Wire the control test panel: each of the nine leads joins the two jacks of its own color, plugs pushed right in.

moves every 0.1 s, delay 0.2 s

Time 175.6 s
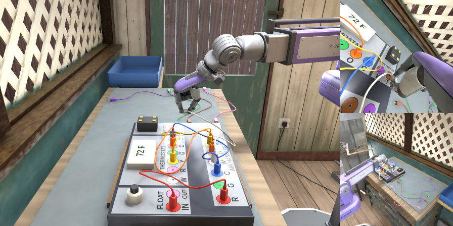C523 R510584448501599512402499519000t514537622i516561622m507533571r492529564l483531557e562534448

R505490471486510504500t502509497i501492498
R504491471486510504500t502511496i502490497
R502492471486510505500t501506498i500494499
R501492470487510506500t501507497i501492498
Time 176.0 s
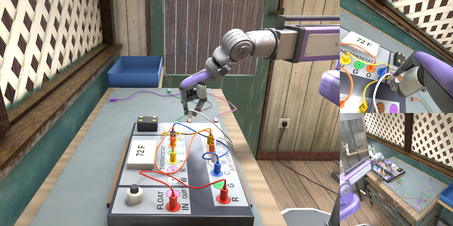C523 R512580434496600491406499534000t514537622i516560622m507533570r492529564l483531557e566531441

R500492470487510506500t501506498i500494499
R498493469487510507500t501504499i501496499m500500502r499501500l501500502
R496494469488510507500m500500504r499501501l501500503
R495496469488510508500m500500505r499501502l501500504
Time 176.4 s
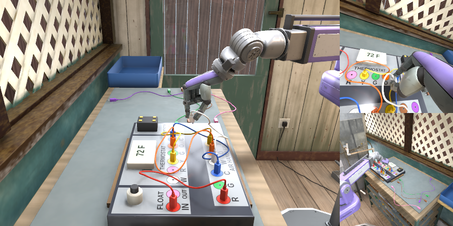C523 R512577420485595474412500548000t514537622i516561622m507533570r492529564l483531557e569531433

R494498468488510508500r500500502l501500504
R492500468488510508500i500496499m500500502
R490502468489510509500
R489505468489510510500
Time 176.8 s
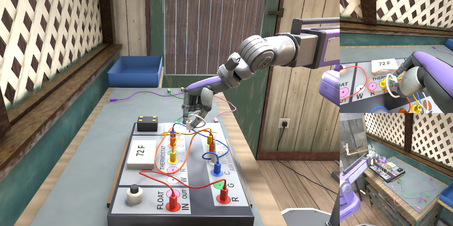C523 R509576407472588463419499559000t514537622i517561622m507533575r492530567l483531560e570534425

R488508468489510510500
R489514473491509508500
R490519477493507507500
R493523484495505505500
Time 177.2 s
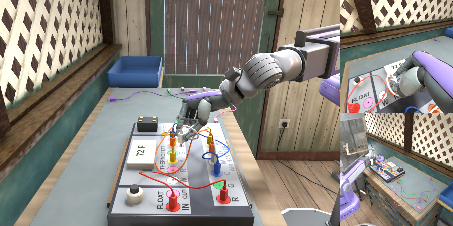C523 R504578393454577455429500571000t514537622i516561622m507533575r492529568l483531561e569540413

R496523490496503504500
R498519496498502502500
R500515500
R501510501
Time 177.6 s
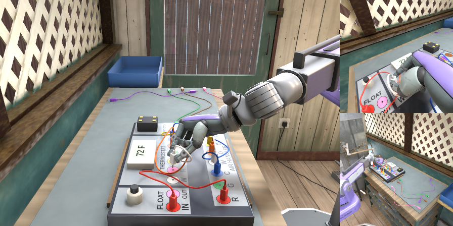C523 R500588384444568453436500576000t514537622i516561622m507533575r492529568l483531561e567553404

R501505501
R500501501
hold
hold
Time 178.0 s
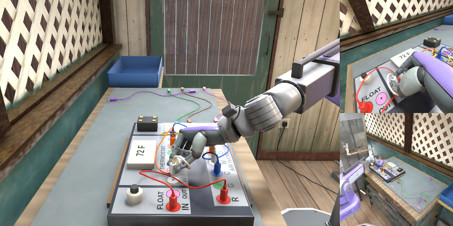C523 R500592384444568453436500577000t514537622i516561622m507533575r492529568l483531561e567556404

hold
R501499501
hold
R502500501
R503501500
R502503500
R501504501
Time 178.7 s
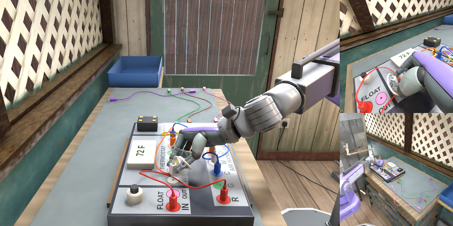C523 R500593384444568453436500577000t514537622i516561622m507533575r492529568l483531561e567556404

R502502502
R503500503
R505499506
R507499508
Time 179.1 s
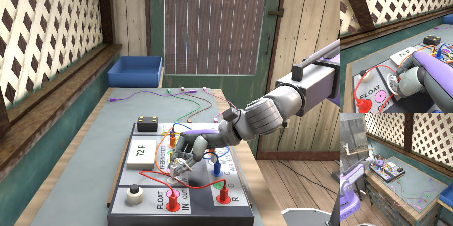C523 R501594384444568453436500577000t514537622i516561622m507533575r492529568l483531561e568558404

R509499509
R509499509
R506498506
R503496503
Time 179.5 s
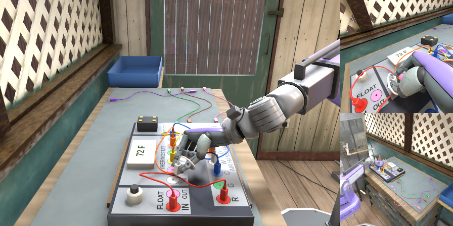C523 R503594387444568453436500577000t514537622i516561622m507533575r492529568l483531561e570557406

R497495498
R493496493
R491497491
R492499493
